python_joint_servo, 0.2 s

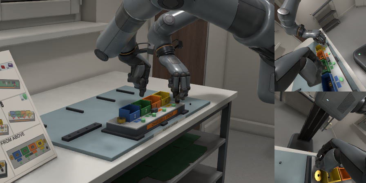R joints 97 58 -97 106 141 -73 -100, 437 -86 74, 0 0 -100, -87 50 1, 12, tips 17 33 124, 25 62 125, 6 61 125, -13 40 67. L joints 110 78 -127 110 -28 39 103, 477 119 121, 0 0 -100, -9 100 0, 0, tips 24 -44 81, 23 -47 124, 6 -44 75, -13 -40 67. Torso joints 517. Base. Camera -139 1297 476, 45 -85 -26, -88 -48 4
right.servo_j([1.686, 1.005, -1.695, 1.846, 2.461, -1.269, -1.742])
right.gripper.move(0.012)
right.move_thumb(0.017, 0.033, 0.124)
right.move_index(0.025, 0.062, 0.125)
right.move_middle(0.006, 0.061, 0.125)
right.move_ring(-0.013, 0.040, 0.067)
left.servo_j([1.924, 1.360, -2.213, 1.912, -0.489, 0.679, 1.791])
left.gripper.move(0.000)
left.move_thumb(0.024, -0.044, 0.081)
left.move_index(0.023, -0.047, 0.124)
left.move_middle(0.006, -0.044, 0.075)
left.move_ring(-0.013, -0.040, 0.067)
torso.move(0.517)
base.move(0.000, 0.000, 0.000)

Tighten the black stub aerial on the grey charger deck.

right.servo_j([1.683, 1.002, -1.696, 1.844, 2.459, -1.267, -1.742])
right.gripper.move(0.005)
right.move_thumb(0.018, 0.040, 0.121)
right.move_index(0.024, 0.058, 0.123)
right.move_middle(0.006, 0.057, 0.123)
right.move_ring(-0.013, 0.040, 0.066)
left.move_thumb(0.024, -0.044, 0.080)
left.move_index(0.024, -0.047, 0.124)
left.move_ring(-0.013, -0.040, 0.068)
